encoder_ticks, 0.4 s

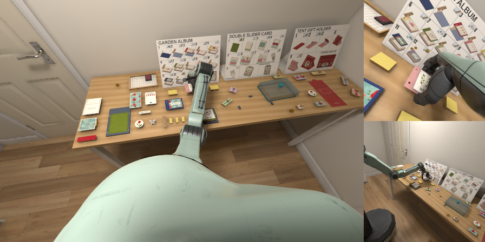R joints 31 39 74 14 -77 -20, 737 -322 50, 2 0 -100, 99 -17 2, 78, tips 20 7 148, 31 104 150, 8 105 150, -13 50 71. Torso joints 553. Base. Head -19 58. Camera 96 -23 720, 51 -18 -84, -33 -94 0
2404,2497,2885,2204,1172,1817,78,20,7,148,31,104,150,8,105,150,-13,50,71,553,0,0,2048,1829,2703

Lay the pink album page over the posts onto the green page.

2438,2433,3069,2220,1046,1818,64,19,13,148,31,100,150,8,101,149,-13,49,71,553,0,0,2048,1829,2703
